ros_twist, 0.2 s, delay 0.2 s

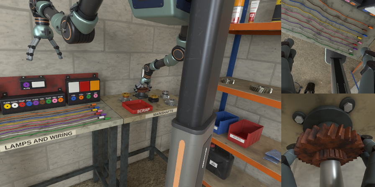R 500 -507 46, 38 -20 -90, 51 86 3, 96, tips 0 -57 146, 12 53 146, -12 59 147. L 607 185 340, 0 0 -100, 0 -100 0, 126, tips 0 75 145, 12 -74 147, -12 -74 147. Base. Camera -284 598 449, 56 -77 -30, -80 -60 6

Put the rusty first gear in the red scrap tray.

right_twist: {linear: {x: 0.001, y: -0.004, z: 0.019}, angular: {x: 0.00, y: 0.00, z: 0.00}}
right_gripper: {position: 0.081}
right_thumb: {thumb_x: 0.000, thumb_y: 0.000, thumb_z: 0.000}
right_index: {index_x: 0.000, index_y: 0.000, index_z: 0.000}
right_middle: {middle_x: 0.000, middle_y: 0.000, middle_z: 0.000}
left_twist: {linear: {x: 0.001, y: -0.002, z: 0.000}, angular: {x: 0.00, y: 0.00, z: 0.00}}
left_gripper: {position: 0.126}
left_thumb: {thumb_x: 0.000, thumb_y: 0.000, thumb_z: 0.000}
left_index: {index_x: 0.000, index_y: 0.000, index_z: 0.000}
left_middle: {middle_x: 0.000, middle_y: 0.000, middle_z: 0.000}
cmd_vel: {linear: {x: 0.000, y: 0.000}, angular: {z: 0.00}}
